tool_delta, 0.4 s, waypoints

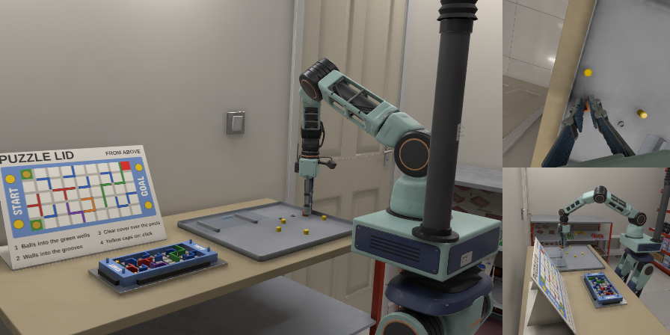R 215 425 1657, 1 100 1, -27 1 -96, 14. Base. Camera 459, 1 17 99, 100 -3 0

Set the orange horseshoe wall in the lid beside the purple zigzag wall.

R500500501500500499486 B500500500
